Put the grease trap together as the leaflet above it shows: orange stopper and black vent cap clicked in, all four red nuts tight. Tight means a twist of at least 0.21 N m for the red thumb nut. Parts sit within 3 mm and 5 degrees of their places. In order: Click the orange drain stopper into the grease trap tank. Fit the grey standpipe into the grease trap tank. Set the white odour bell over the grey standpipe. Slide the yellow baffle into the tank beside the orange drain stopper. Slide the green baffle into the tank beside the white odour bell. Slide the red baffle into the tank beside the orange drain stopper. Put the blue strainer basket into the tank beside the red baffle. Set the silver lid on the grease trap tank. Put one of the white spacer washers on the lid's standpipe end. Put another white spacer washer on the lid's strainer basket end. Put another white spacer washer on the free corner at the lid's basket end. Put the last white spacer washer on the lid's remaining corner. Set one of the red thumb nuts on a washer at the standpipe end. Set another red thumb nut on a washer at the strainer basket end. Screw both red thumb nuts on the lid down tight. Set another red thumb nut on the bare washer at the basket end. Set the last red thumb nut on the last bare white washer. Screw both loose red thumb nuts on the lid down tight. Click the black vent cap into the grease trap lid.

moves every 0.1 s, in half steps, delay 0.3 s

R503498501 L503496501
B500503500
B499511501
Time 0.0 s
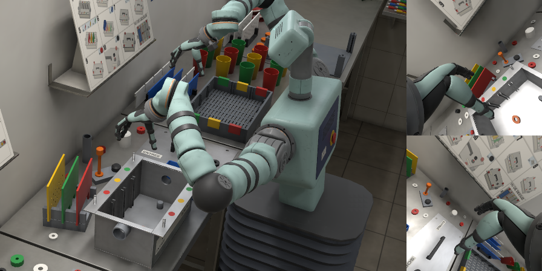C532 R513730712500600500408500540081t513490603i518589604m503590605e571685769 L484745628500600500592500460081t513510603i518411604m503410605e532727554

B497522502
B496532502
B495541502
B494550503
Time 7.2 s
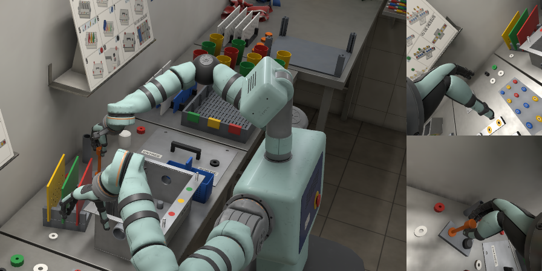C532 R453788677500600500444500583020t513523605i520555606m505556605e528720696 L463745543500600500593500464081t513510603i518411604m503410605e514727471

Rt501518494i498493497m500494497
Rt503528488i498490495m500490494
Rt503527488i498488495m499488494
R503494501i498487495m499487494
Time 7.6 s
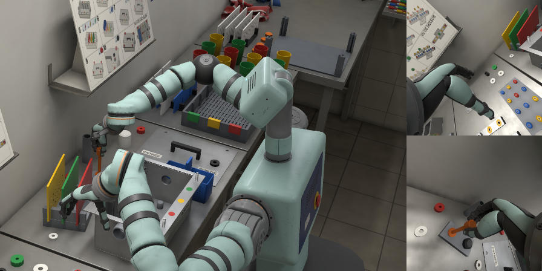C532 R453787677500600500444500583016t513524605i520552606m505554606e528720696 L463745543500600500593500464081t513510603i518411604m503410605e514727471

R503478501t503525489i497486495
R504458500
R512444489
R521432475
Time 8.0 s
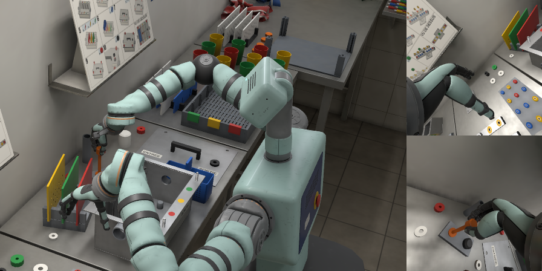C532 R453787677500600500444500583013t513528604i520553605m505554605e528719696 L463745543500600500593500464081t513510603i518411604m503410605e514727471

R530414459
R540400443
R544398434
R545402427499500498500
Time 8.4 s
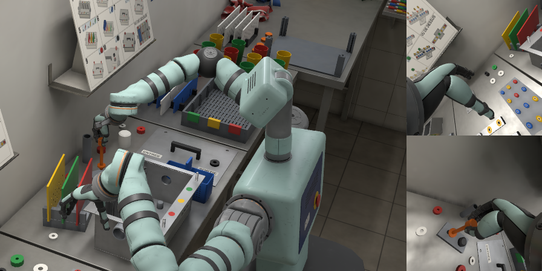C532 R456774673500600500444500583013t513527604i520553605m505554605e531709694 L463745543500600500593500464081t513510603i518411604m503410605e514727471

R547414417
R550432406
R554464397e489470449
R559498394e477488449
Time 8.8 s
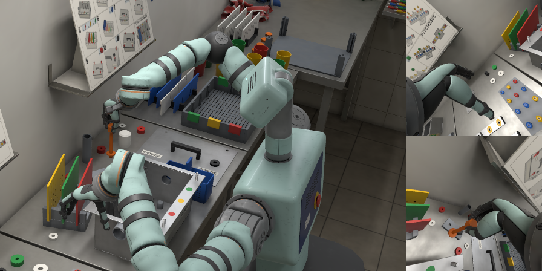C532 R464755660499600500444500583013t513527604i520553605m505554605e534698690 L463745543500600500593500464081t513510603i518411604m503410605e514727471

R559534401
R557564411
R555584424
R550592435
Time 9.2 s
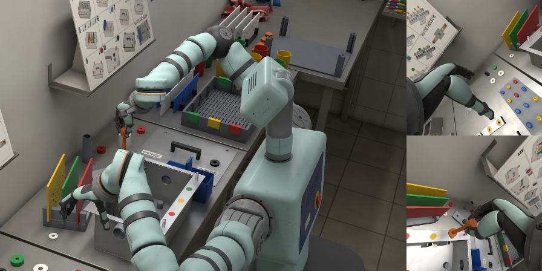C532 R476747638500600500444500583013t513527604i520553605m505554605e532691679 L463745543500600500593500464081t513510603i518411604m503410605e514726471

R540584452
R531570468
R519552485e477540487
R510538497e483536498
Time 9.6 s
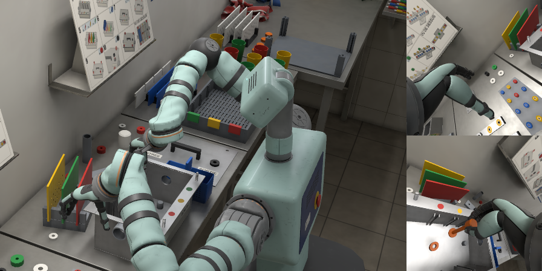C532 R488767619500600501444500583013t513527604i520553605m505554605e521700665 L463745543500600500593500464081t513510603i518411604m503410605e514726471

R503522501498500501500
R501508502
hold
R503498501
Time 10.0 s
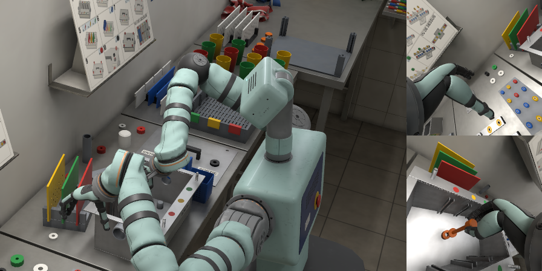C532 R491778616500600500444500583013t513527604i520553605m505554605e517707663 L463745543500600500593500464081t513510603i518411604m503410605e514726471

hold
hold
R504508500504500503500
R505520497505500504500
R504522498
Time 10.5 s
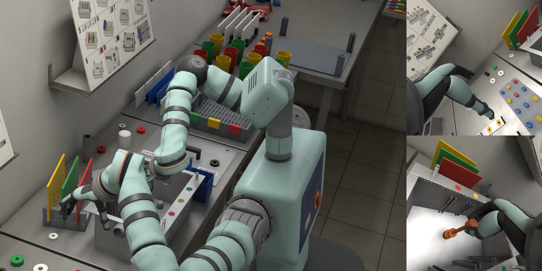C532 R491779616500600500444500583013t513527604i520553605m505554605e517707663 L463745543500600500593500464081t513510603i518411604m503410605e514726471

R503518501501500502500
hold
hold
hold
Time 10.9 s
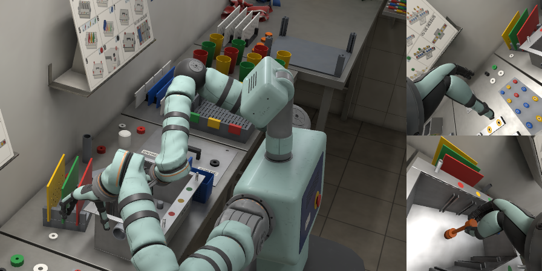C532 R491784615498600502444497583013t513527604i520553605m505554605e516710661 L463745543500600500593500464081t513510603i518411604m503410605e514726471

R503504501
R503512501
R503516501
R503516501
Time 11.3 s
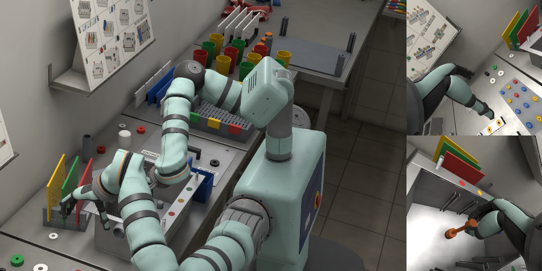C532 R491785615498600502444497583013t513527604i520553605m505554605e515710661 L463745543500600500593500464081t513510603i518411604m503410605e514726471

R503522501
R503528501
R502526504
hold
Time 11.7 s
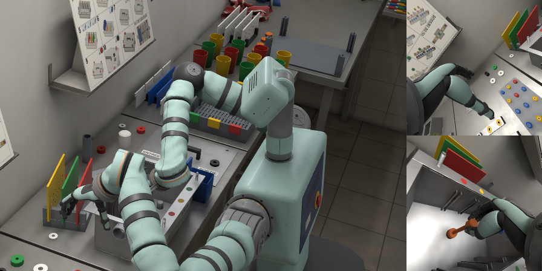C532 R491787615497600502444496583013t513527604i520552605m505554604e515711660 L463745543500600500593500464081t513510603i518411604m503410605e514726471

hold
hold
R504514503
R504506503
R502498504
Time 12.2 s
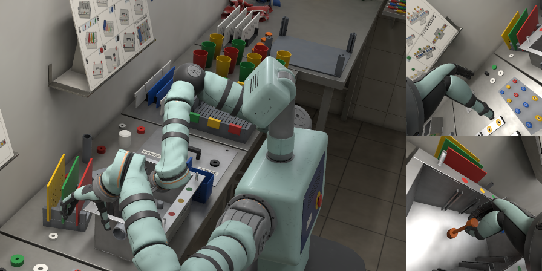C532 R491787615497600502444496583013t513528604i520553605m504554604e515712660 L463745543500600500593500464081t513510603i518411604m503410605e514726471

R504492503
R503492501
hold
hold
